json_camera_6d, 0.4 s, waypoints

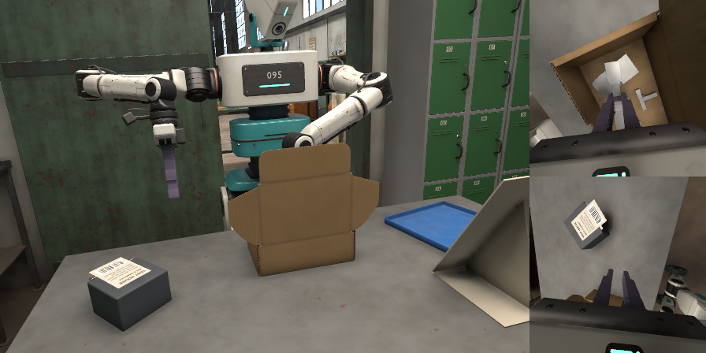R -229 42 891, 12 99 2, -19 0 98, 22. L 95 171 946, 6 96 28, -3 28 -96, 18. Base. Camera 460, -6 -96 -28
{"right": {"position": [-0.229, 0.042, 0.891], "rotation": [-0.975, 0.122, -0.184, -0.185, 0.004, 0.983], "gripper": 0.022}, "left": {"position": [0.095, 0.171, 0.946], "rotation": [0.998, -0.043, -0.049, -0.034, 0.282, -0.959], "gripper": 0.018}, "base": [0.000, 0.000, 0.000]}

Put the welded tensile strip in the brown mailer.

{"right": {"position": [-0.182, 0.000, 0.865], "rotation": [-0.975, 0.122, -0.185, -0.186, 0.005, 0.983], "gripper": 0.000}, "left": {"position": [0.092, 0.122, 0.932], "rotation": [0.998, -0.043, -0.049, -0.035, 0.283, -0.958], "gripper": 0.034}, "base": [0.000, 0.000, 0.000]}
